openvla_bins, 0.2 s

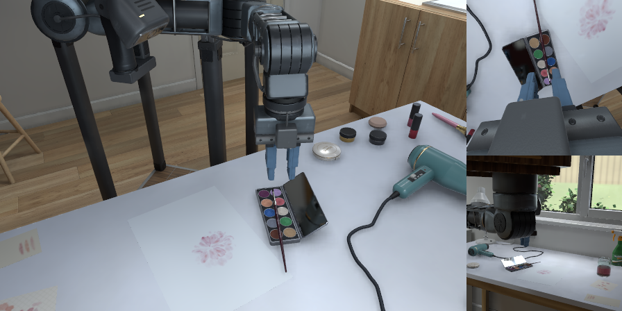R 87 27 657, 4 82 58, -100 4 1, 26. Camera 545, -3 -82 -57

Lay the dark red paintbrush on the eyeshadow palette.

done
